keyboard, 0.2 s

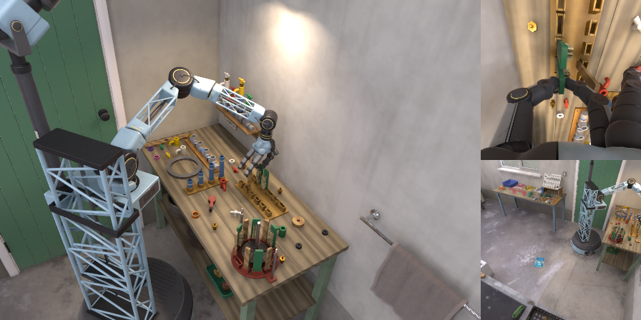R 167 1134 1488, -5 100 -3, -84 -6 -53, 3, tips 0 -14 175, 30 116 165, 0 13 177, -30 117 163. Base. Camera 1291, 3 59 80, 100 -5 0

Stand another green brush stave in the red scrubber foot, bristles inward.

> r5 x3 thumb 0 1 1 index 0 -5 4 ring 0 -6 3
